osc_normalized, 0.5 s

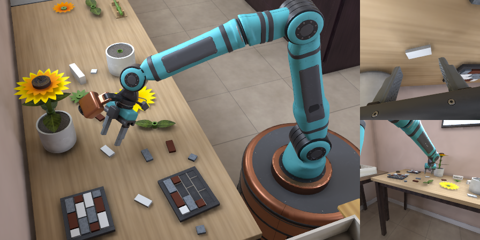R 793 -312 59, 56 9 -82, -17 99 0, 64. Camera 1146 567 1017, -43 -58 -69, -80 59 0

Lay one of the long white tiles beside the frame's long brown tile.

[0.143, 0.019, -0.198, 0.000, 0.000, 0.000, -0.16]
